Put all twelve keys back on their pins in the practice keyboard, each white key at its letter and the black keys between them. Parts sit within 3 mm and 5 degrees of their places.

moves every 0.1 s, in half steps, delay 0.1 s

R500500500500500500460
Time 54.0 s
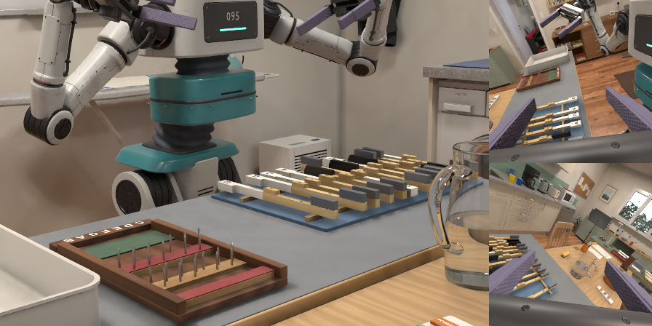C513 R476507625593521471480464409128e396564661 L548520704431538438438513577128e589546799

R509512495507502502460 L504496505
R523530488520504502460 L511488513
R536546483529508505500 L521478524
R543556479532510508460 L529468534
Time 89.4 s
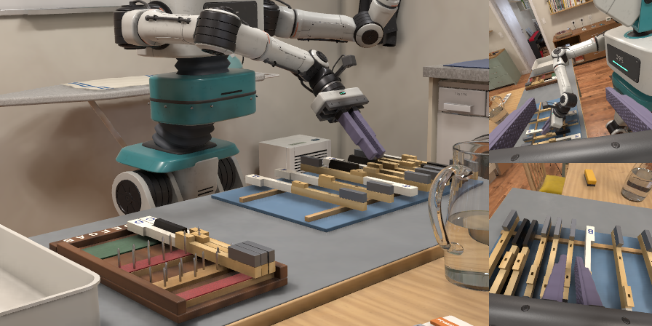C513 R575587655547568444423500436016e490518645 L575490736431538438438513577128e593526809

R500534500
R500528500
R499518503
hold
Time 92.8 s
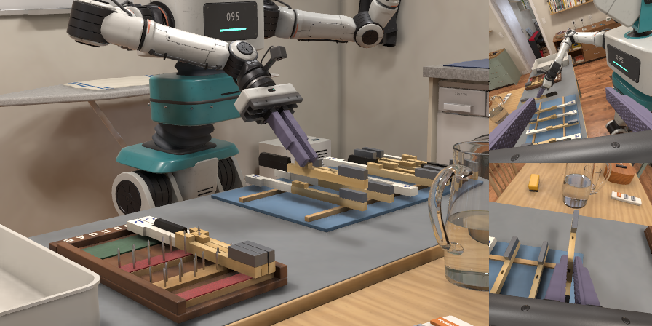C513 R530577596547568444424500435012e426511627 L575490736431538438438513577128e593526809

R433500411
R435500410
R437498412e448504516
R435498412e459498516
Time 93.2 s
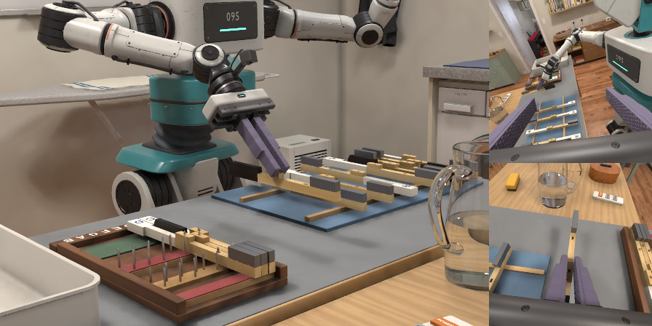C513 R515577577547568444424500435012e412513631 L575490736431538438438513577128e593526809

R435500412
R435500410
R435498410
R434500413
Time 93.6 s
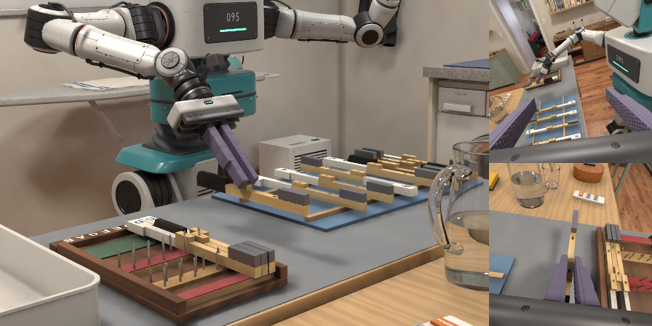C513 R500577558548568444424500435012e406514634 L575490736432538438438513577128e593526809

R435500412
R436502414
R442508419
R448512429
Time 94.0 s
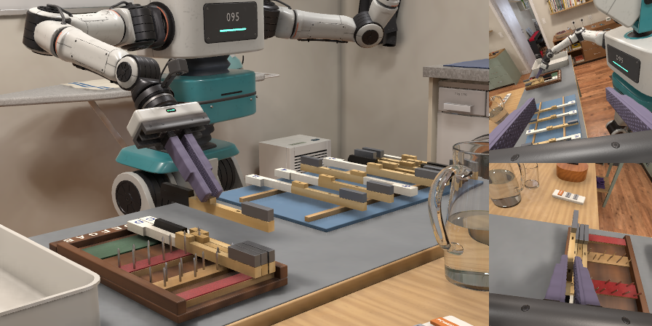C513 R486578539547568444424500435012e407515633 L575490736432538438438513577128e593526809

R464516451
R481518475
R494512489
R499502496
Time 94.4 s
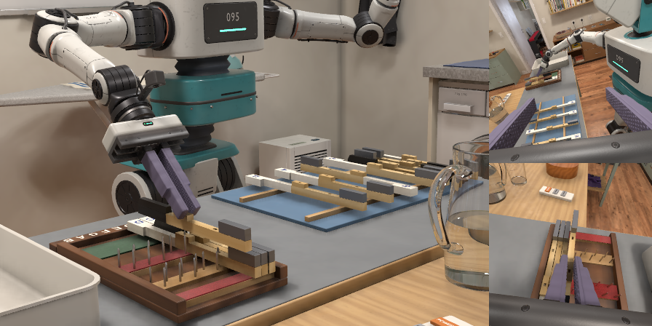C513 R481582532547568444423500436012e410516632 L575490736432538438438513577128e593526809

hold
hold
R501502502
R501506502500498500500
R500508500
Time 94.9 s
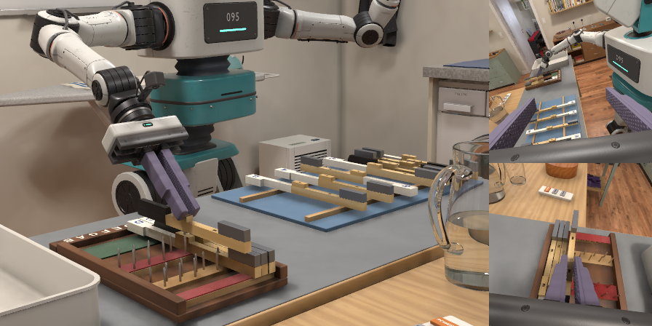C513 R481582532547568444424500435012e410517632 L575490736432538438438513577128e593526809

R502510499
R502518499e507498495
R500526500
R499528498
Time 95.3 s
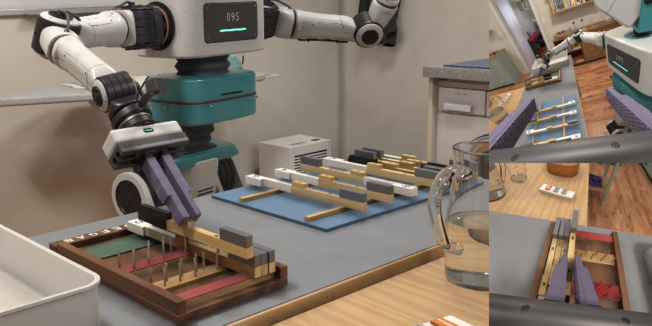C513 R481585532548568444424500435012e412517631 L575490736431538438438513577128e593526809

R499530498
R497524499
R498518501
R498512501
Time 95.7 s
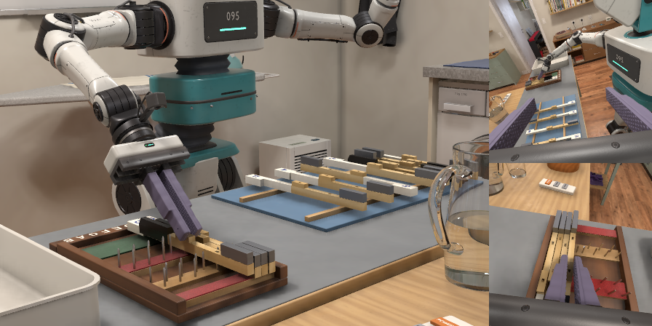C513 R481591532548568444424500435012e413519630 L575490736432538438438513577128e593526809

hold
hold
R497502499501500502510
R497502499501500502504
hold
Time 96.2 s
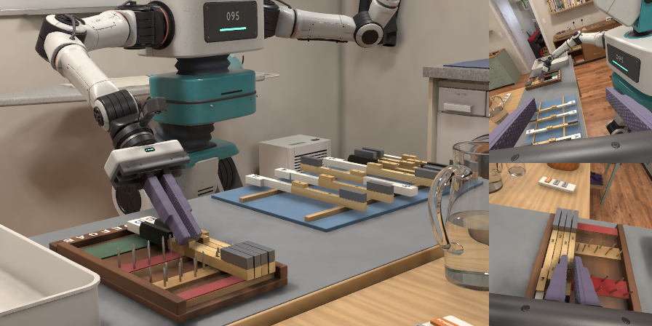C513 R481592532548568444424500435012e414519630 L576490736432538438438513577128e593526809

hold
hold
hold
hold
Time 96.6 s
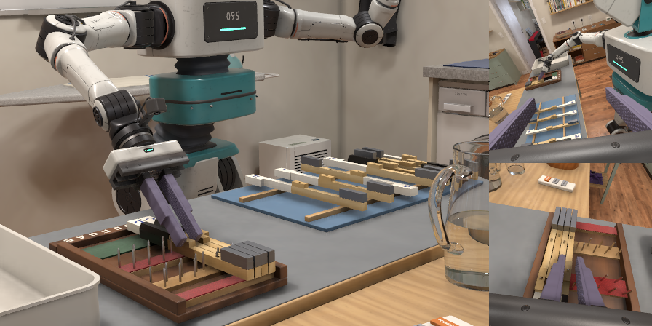C513 R481592532547568444424500435016e414519630 L575490736431538438438513577128e593526809

hold
hold
R500486500
R503474503
R508464512
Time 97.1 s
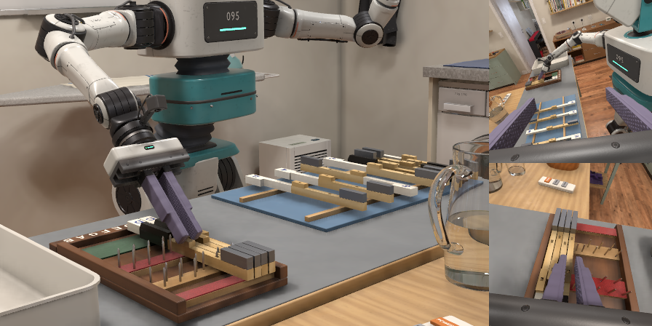C513 R481589532547568444424500435016e413518631 L575490736431538438438513577128e593526809

R517460526
R535468551
R549480574
R556490586
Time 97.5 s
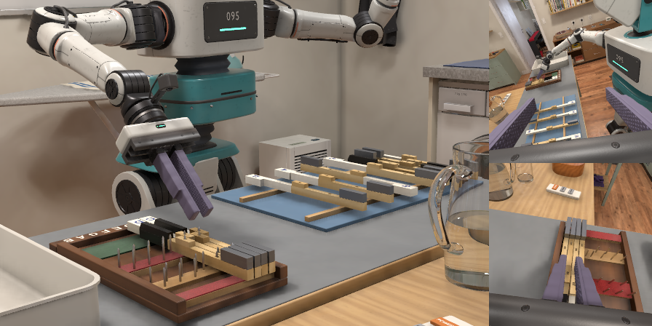C513 R488582543547568444424499435016e407514633 L575490736431538438438513577128e593526809

R558496588
R558500588
R559500590e506492500
R559500590
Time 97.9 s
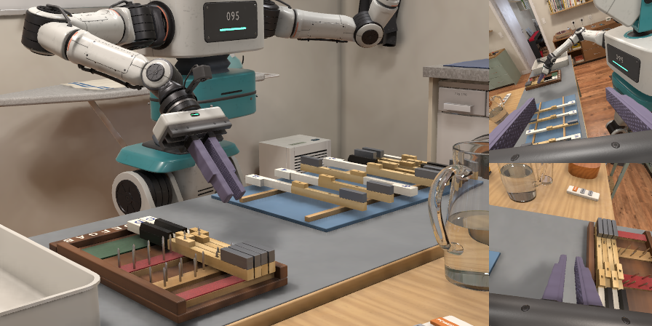C513 R501582562547568444424499435016e406514634 L575490736431538438438513577128e593526809

R560498587
R559502590
R561502589
R559502590
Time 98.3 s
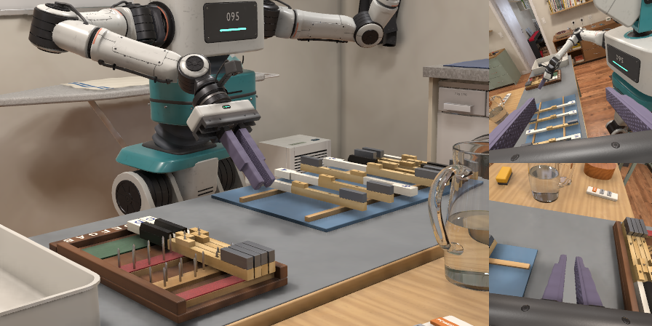C513 R515582582547568444424499435016e412513631 L575490736431538438438513577128e593526809

R558500588e552492484
R558500588e564490484
R561500589499500498500e573492485
R559502590e581494489
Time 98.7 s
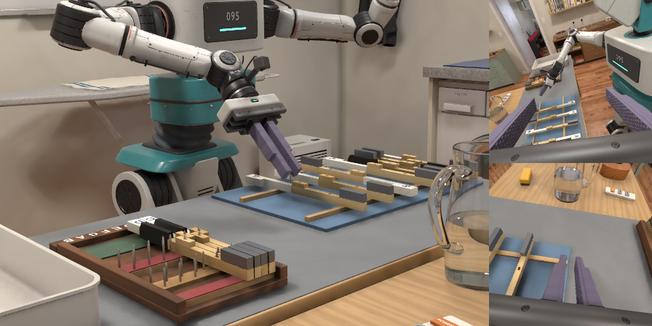C513 R528582601547568444424499435016e426512627 L575490736431538438438513577128e593526809

R558500588
R558500588
R559502590
R559500590e599498512
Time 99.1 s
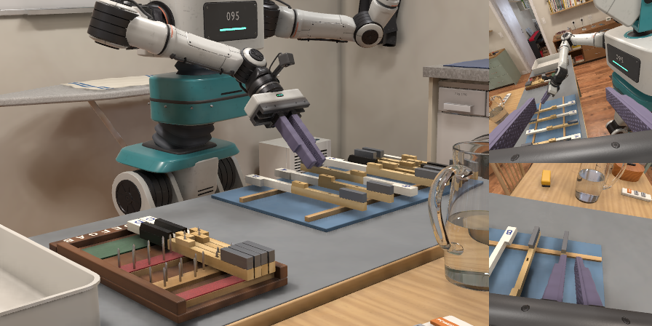C513 R541582620548567444424500435016e446512626 L575490736432538438438513577128e593526809

R558500588e605496521
R558500588e603502528
R559500590e599510533
R559502590e597512542
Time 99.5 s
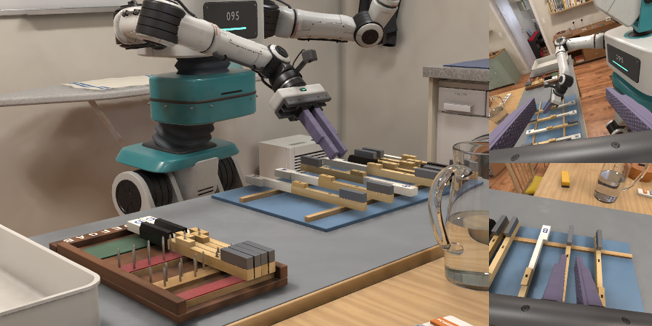C513 R554582640547568444424499435016e468512632 L575490736431538438438513577128e593526809

R560500587e590508547
R558502588e587510554
R556504588e582514560
R554510581499500498500e574516561
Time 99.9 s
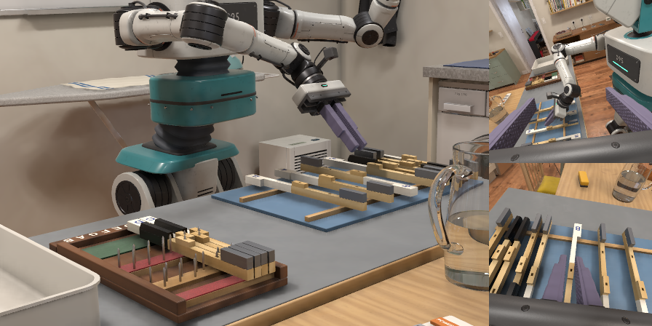C513 R568582659547568443424499435016e488515643 L576490736431538438438513577128e593526809

R545516569
R528522545
R514520523
R506512506
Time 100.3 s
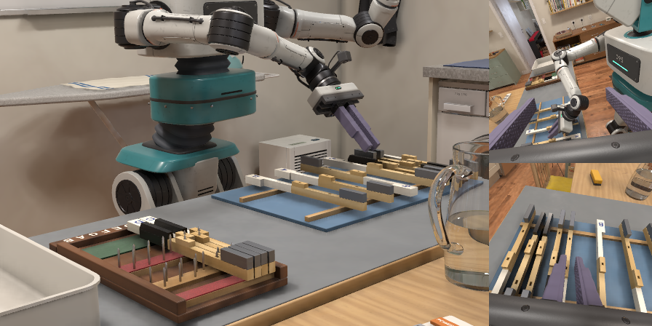C513 R575587670547567443423499436016e498519652 L576490736431538438438513577128e593526809

R503504501
hold
hold
R500512500500500500512
R500524500
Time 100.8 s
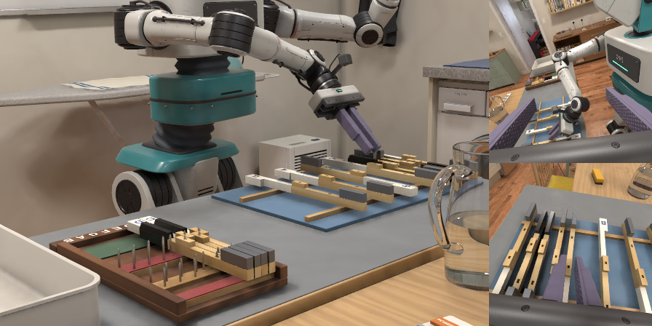C513 R575587670548567443424500435016e498520652 L575490736431538438438513577128e593526809

R500530500
R500526500
R500516500
hold
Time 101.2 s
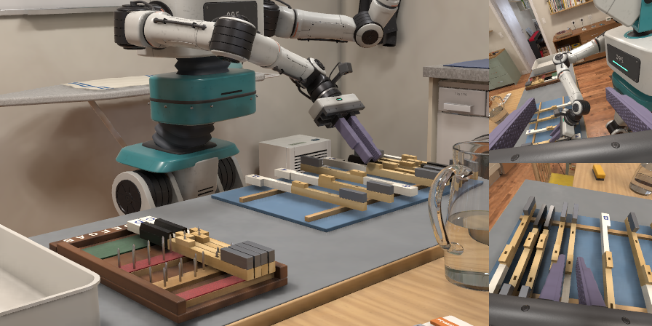C513 R575593670548567443424500435028e498523653 L575490736432538438438513577128e593526809

hold
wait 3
R500500500502500499472
hold
hold
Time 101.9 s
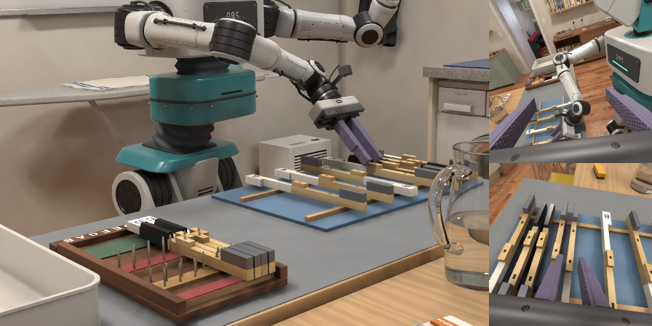C513 R575593670548567444424500435028e498523653 L575490736431538438438513577128e593526809

hold
hold
hold
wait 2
R500486500
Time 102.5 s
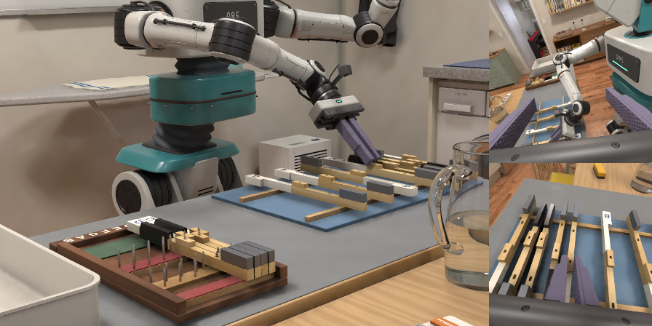C513 R575593670548567444424501435011e498523653 L575490736431538438438513577128e593526809

R500470500
R499448496
R492436490
R476440468
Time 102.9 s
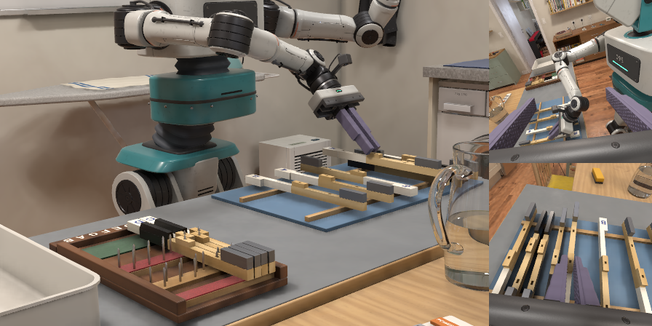C513 R574583669548568444424501435011e496518651 L576490736431538438438513577128e593526809

R456454441e449462450
R443472422
R437488416
R435498412
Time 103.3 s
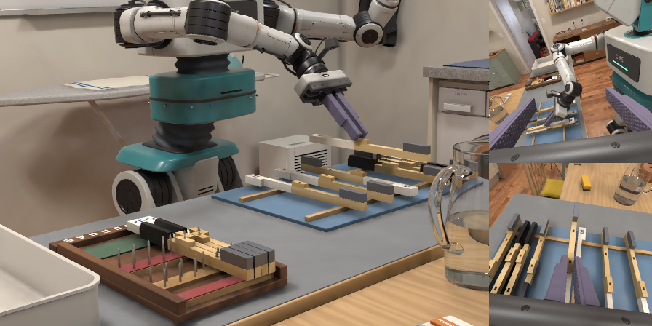C513 R563577654548567444424501435011e481512638 L575490736431538438438513577128e593526809

R433500411e407488452
R433500411
R434498413
R434498413
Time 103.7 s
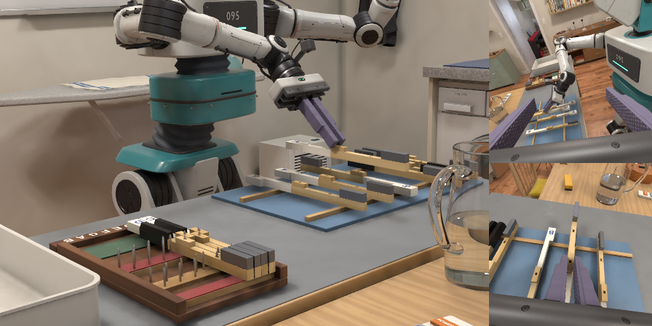C513 R548577635548567444424501435011e458510628 L575490736431538438438513577128e593526809

R434500413498502501500e394496482
R435500412e390496490
R435500412e391504498
R434500413e396504507
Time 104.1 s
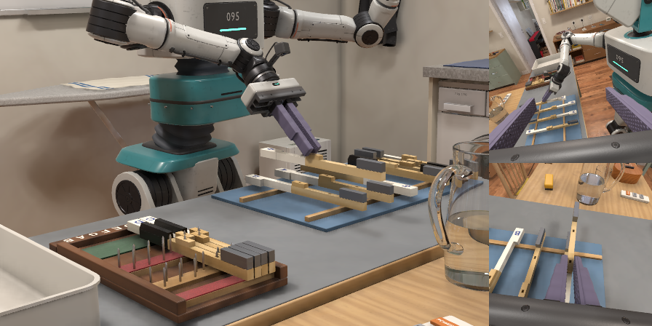C513 R533577616548567444424500435011e433511626 L576490736431538438438513577128e593526809

R433500411
R433500411
R433500411
R435498412
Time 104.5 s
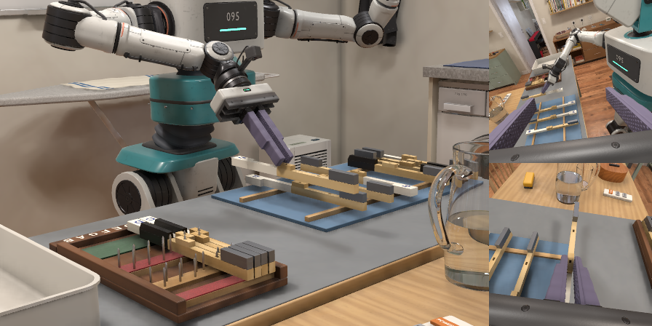C513 R518577596548567444424500435011e413513631 L575490736431538438438513577128e593526809

R435498412
R434498413
R434498413
R434498413
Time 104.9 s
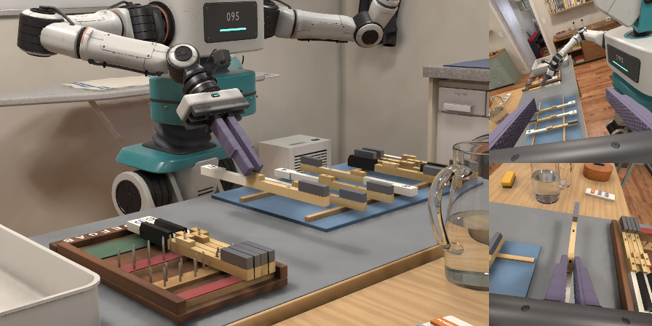C513 R503577577548567444424501436011e400516637 L575490736431538438438513577128e593526809

R434500413
R433500411
R433500411
R434500413
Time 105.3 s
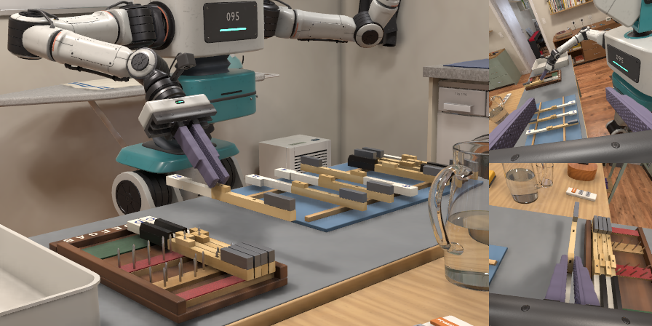C513 R488577558548567444424501436011e396517639 L575490736432538438438513577128e593526809

R436502414499500503500
R440506419
R446514430e519494487
R464518451e519492489 Le501498502
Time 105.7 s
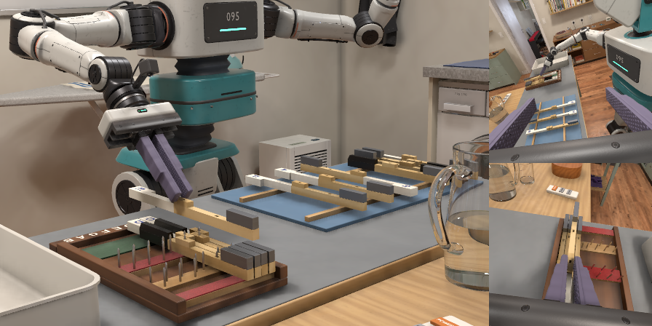C513 R474578541548568444424500435011e398516638 L575490736432538438438513577128e593526809

R480518473
R494508489
R497504499500500500500
hold
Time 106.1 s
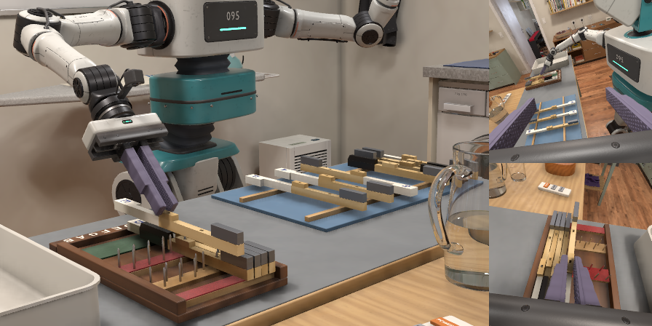C513 R472581537548567443424500435011e400516636 L575490736432538438438513577128e593526809

hold
R500508500
R500516500
R501522502500498500500
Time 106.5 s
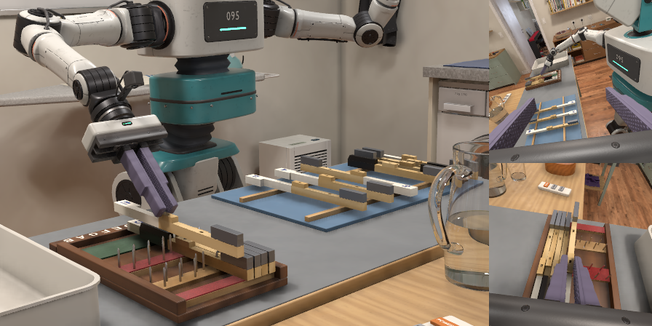C513 R472583537548567444424500435011e401516636 L575490736431538438438513577128e593526809

R501526502
R500528500
R497528499
R498524501
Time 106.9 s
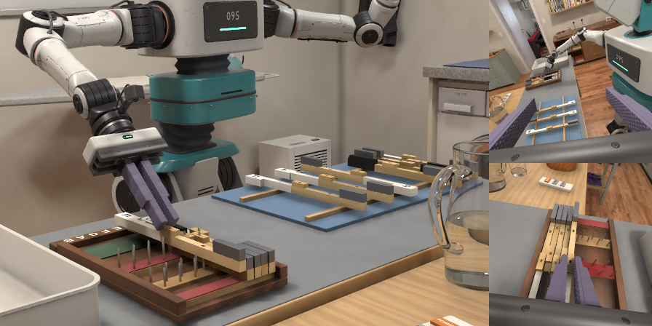C513 R472588538548567444424500435011e402517635 L575490736432538438438513577128e593526809

R498518501
R499512498
R499504498
hold
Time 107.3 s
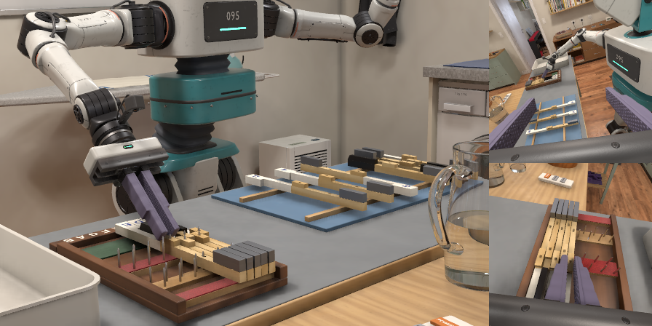C513 R472591538548567444424500435011e403518635 L576490736431538438438513577128e593526809

hold
R500500500500502500510
R500500500500500500504
R499500498500500500500
hold
